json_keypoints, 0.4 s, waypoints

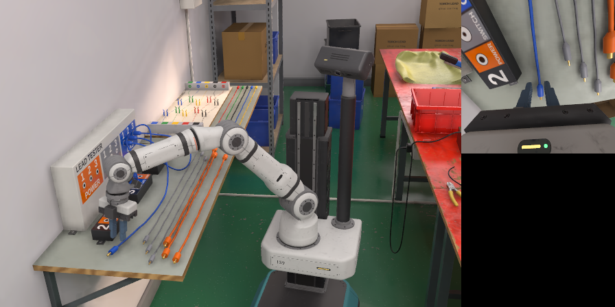R 517 -477 44, 9 -9 -99, 12 99 -8, 25. Base. Camera 1663 315 897, -86 -31 -41, -31 95 -5
{"arm": {"points": [506.7, -465.2, 163.0, 514.4, -498.5, 45.8, 519.9, -454.5, 42.1]}, "base": [0.0, 0.0, 0.000]}

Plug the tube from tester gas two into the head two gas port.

{"arm": {"points": [436.2, -465.0, 165.5, 502.4, -496.7, 68.0, 508.1, -452.5, 67.7]}}
